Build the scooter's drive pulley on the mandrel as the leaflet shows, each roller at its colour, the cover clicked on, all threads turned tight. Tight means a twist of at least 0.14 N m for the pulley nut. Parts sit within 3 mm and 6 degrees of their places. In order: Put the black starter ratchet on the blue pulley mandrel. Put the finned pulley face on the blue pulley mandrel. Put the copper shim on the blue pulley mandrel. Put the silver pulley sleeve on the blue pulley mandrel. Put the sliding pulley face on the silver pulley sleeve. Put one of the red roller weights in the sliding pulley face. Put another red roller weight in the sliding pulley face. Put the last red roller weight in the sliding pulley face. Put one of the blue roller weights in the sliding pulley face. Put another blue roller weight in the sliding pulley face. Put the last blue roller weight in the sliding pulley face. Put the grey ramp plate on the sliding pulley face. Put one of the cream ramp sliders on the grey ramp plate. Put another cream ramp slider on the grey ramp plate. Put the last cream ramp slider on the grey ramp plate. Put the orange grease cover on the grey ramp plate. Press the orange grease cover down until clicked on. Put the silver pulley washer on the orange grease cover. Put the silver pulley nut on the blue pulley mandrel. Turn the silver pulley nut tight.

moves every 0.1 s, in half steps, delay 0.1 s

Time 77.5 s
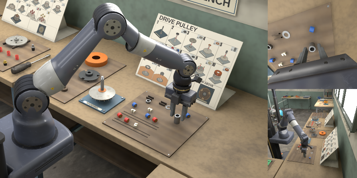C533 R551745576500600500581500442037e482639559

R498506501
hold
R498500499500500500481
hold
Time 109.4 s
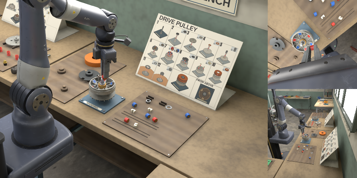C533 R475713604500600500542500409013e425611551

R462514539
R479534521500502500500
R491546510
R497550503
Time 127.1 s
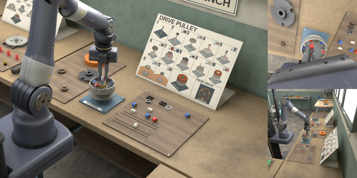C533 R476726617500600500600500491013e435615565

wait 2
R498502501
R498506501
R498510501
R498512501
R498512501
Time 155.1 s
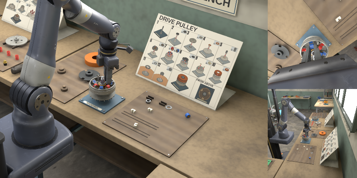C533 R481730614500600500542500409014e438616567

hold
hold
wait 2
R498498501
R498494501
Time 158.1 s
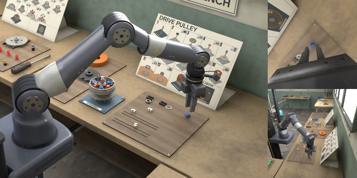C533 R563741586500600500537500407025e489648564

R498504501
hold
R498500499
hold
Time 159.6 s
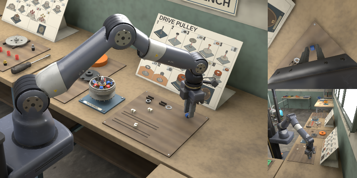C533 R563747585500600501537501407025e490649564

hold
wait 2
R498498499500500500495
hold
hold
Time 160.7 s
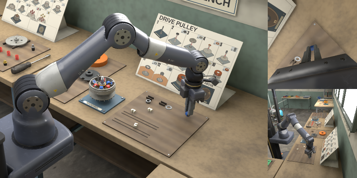C533 R562741586500600501537501407013e488647564

R466398511498510499500
R441388518498518499500
R411398528500526500500
R390420534499534502500
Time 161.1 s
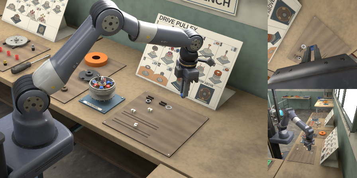C533 R551719589501600500525500403013e474633563

R376450541499538502500
R372478540499540502500
R367494540500540500500
R369500541500540500500
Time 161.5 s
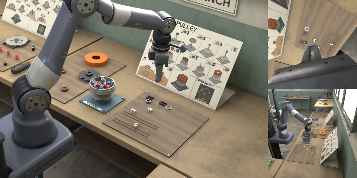C533 R523712598501600500496500400013e454620562

R369500541500540500500
R369500541499540502500
R367500542499540502500
R374500540500538500500
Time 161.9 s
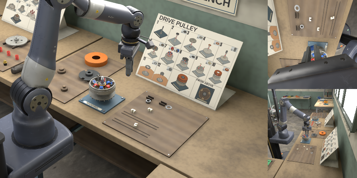C533 R495712607500600499466499406013e437614560

R385500537502536501500
R399502533502532501500
R424506526500524500500
R451510517499514502500
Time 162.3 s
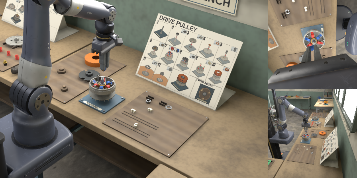C533 R474713614501600500445500416013e428612556

R474526511499508502500
R490542505
R498552501
R498552501
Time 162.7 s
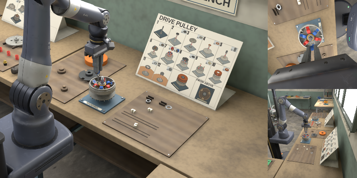C533 R470719615500600499442499418013e429612559

R498538501
R499518502
R500508500
R498504499
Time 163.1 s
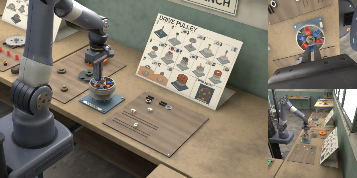C533 R470726615500600500442500418013e432614563

hold
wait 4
R498504501
R498506501
R498510501
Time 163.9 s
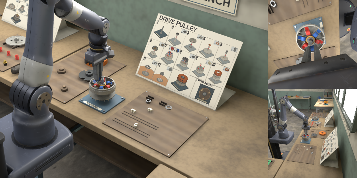C533 R470727615500600500442500418013e432614563

R498512501
R498512501
R498510501
R498508499
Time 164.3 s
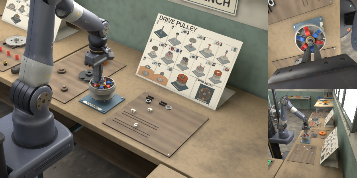C533 R470729615500600499442499418013e433614564

hold
hold
hold
R498500501500500500510
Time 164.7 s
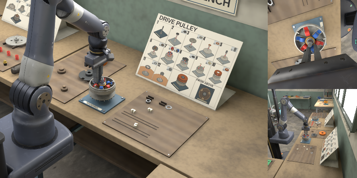C533 R470730615500600499442500418013e433614565

R498500501500500500506
hold
hold
hold
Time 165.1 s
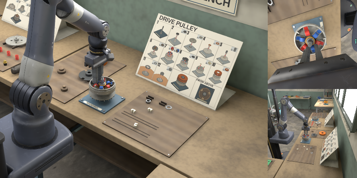C533 R470729615500600500442499418019e433614565

hold
R499500502
R499494502
R498484501
R497476503
R494470515500498500500
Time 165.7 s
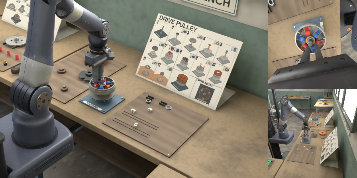C533 R470727615500600500442500418019e432614563

R489466530500498500527
R482470555500496500500
R475482580500494500500
R468498603500492500500
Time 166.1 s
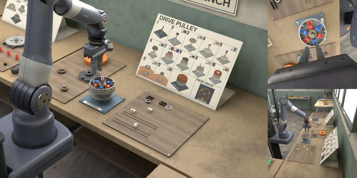C533 R468720624500600500444500417034e431614567

R466512611500492500500
R466526609500492500500
R471538594502494501500
R480550569502496499500
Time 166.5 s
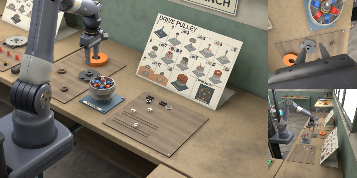C533 R461724647500600499449499414046e434621584

R487556544
R491558522502498501500
R496552507
R498540501
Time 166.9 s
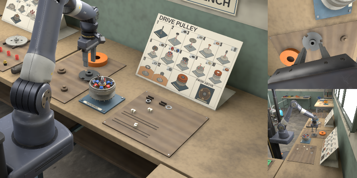C533 R458734655500600500451500413046e435626591

R498524499
R498518499
R498514499
hold
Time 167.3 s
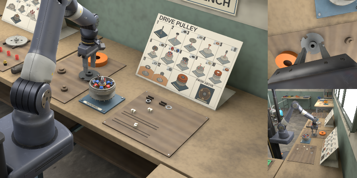C533 R458741655500600500451500413046e436629595

hold
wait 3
R498514501
R496526499
R496526499
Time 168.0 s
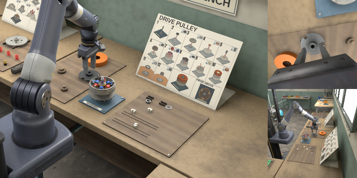C533 R458742655500600500451500413046e436629595

R498518499
R498510501
hold
hold
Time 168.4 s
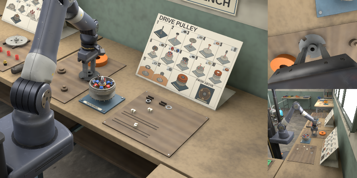C533 R458746655500600500451500413046e437631597

R498500499498500499480
hold
hold
hold
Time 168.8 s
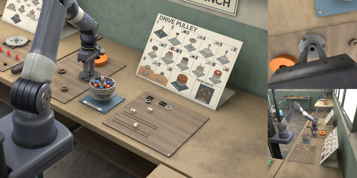C533 R458746655500600499451499413034e437631597

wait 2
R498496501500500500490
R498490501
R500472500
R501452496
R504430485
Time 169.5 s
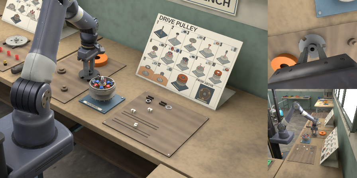C533 R458742655500600499451499413033e436628594

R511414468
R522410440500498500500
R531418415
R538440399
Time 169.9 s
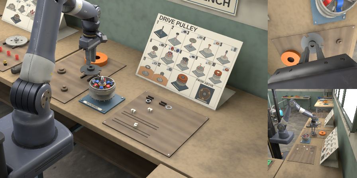C533 R461726648500600500451500413024e434621583

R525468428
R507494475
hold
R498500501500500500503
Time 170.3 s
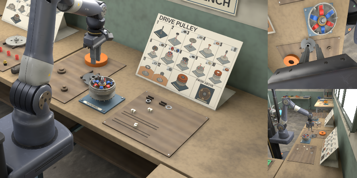C533 R467718633500600500452500412024e432616570

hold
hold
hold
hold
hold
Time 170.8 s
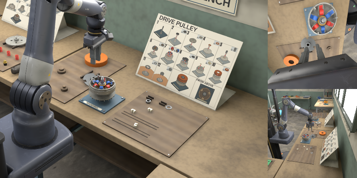C533 R467718633500600500452500412027e432616570

hold
R498502501500500500520
R497506503499504502500
R498514508501508504500
R494532519504520509500
R490550533506532516500
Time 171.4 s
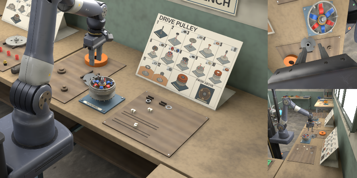C533 R466719634498600500449499414046e433616571

R490568541510540522500
R490578543512542522500
R490574535510536517500
R493560525507526510500
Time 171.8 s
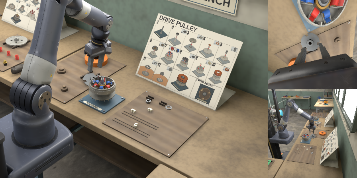C533 R464735643483598510426494433047e442623584

R496536513507514506500
R496518505
R498506501
hold
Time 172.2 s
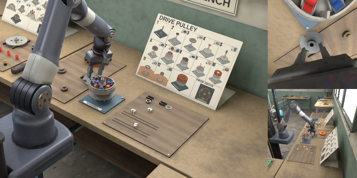C533 R464742646480597515420493440047e444626586

hold
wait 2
R498514499
R496528499
R498530499500502500500
